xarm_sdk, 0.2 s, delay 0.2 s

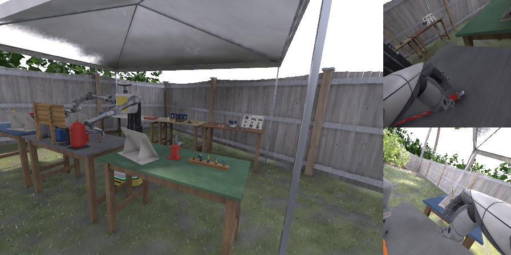R 546 -683 232, 35 -32 -88, 27 -86 43, 28, tips 15 29 134, 25 73 135, 7 73 135, -11 44 71. L 582 108 46, 8 12 -99, 87 -49 1, 28, tips 15 -28 134, 26 -73 135, 7 -73 135, -11 -43 71. Base. Camera 1855 1883 586, -90 -40 -19, -41 91 4
right.set_servo_cartesian([545.5, -682.7, 231.5, 154.2, -12.4, 23.2])
right.set_gripper_position(227)
right.move_thumb(15.0, 28.8, 133.5)
right.move_index(25.4, 72.6, 135.0)
right.move_middle(7.0, 72.8, 135.0)
right.move_ring(-10.6, 43.7, 71.2)
left.set_servo_cartesian([581.8, 108.4, 45.8, 179.1, -8.2, 60.8])
left.set_gripper_position(232)
left.move_thumb(14.9, -28.4, 134.2)
left.move_index(25.6, -72.5, 134.8)
left.move_middle(6.9, -73.4, 135.0)
left.move_ring(-10.6, -43.4, 71.4)
base.move(0.0, 0.0, 0.0)

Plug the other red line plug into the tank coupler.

right.set_servo_cartesian([545.4, -682.7, 231.6, 154.2, -12.4, 23.2])
right.set_gripper_position(230)
right.move_thumb(15.4, 29.0, 133.3)
right.move_middle(7.0, 72.7, 135.0)
right.move_ring(-10.6, 43.7, 71.3)
left.set_servo_cartesian([584.5, 112.3, 15.0, 179.1, -7.7, 60.7])
left.set_gripper_position(234)
left.move_thumb(15.2, -28.3, 134.2)
left.move_index(25.6, -72.6, 134.8)
left.move_middle(6.9, -73.0, 135.0)
left.move_ring(-10.6, -43.6, 71.4)
base.move(0.2, 0.0, 0.0)
